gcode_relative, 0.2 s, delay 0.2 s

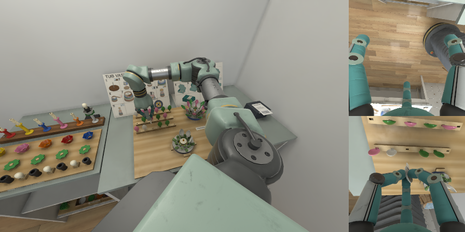R 476 -327 151, -9 -4 -100, -88 -47 10, 3, tips 0 -10 145, 9 5 146, -8 3 145. L 554 334 340, 0 0 -100, 0 -100 0, 142, tips 0 82 147, 71 -41 147, -71 -41 147. Base. Head -51 45. Camera 78 -63 612, 45 -55 -70, -77 -63 0

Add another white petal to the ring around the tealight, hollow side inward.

T1 G91 G1 X-40.0 Y-9.0 Z-6.2 A-4.2 B1.5 C-18.2 S0.0
T2 G91 G1 X-0.1 Y-0.3 Z0.1
